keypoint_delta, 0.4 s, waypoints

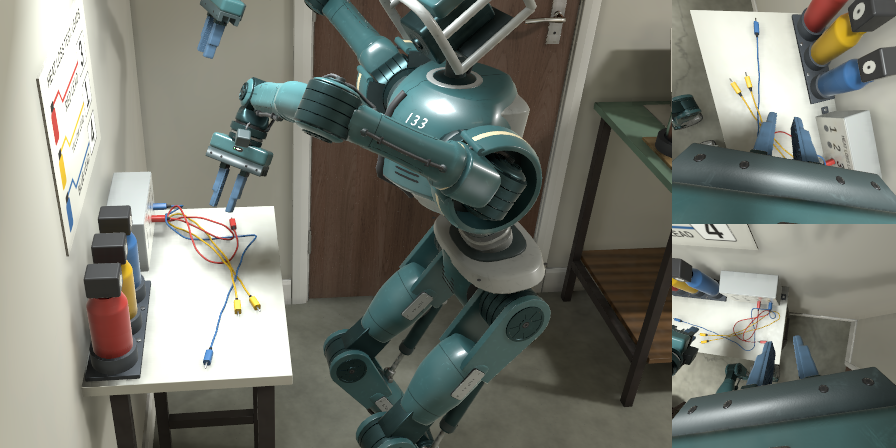R -246 606 1616, -35 92 -17, -44 0 90, 27. L -185 793 1314, -32 86 -40, -93 -20 32, 22. Base. Camera 966, 2 53 84, 100 -3 0

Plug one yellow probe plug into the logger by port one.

R500500500 L485574435579511461584497495 B500500500
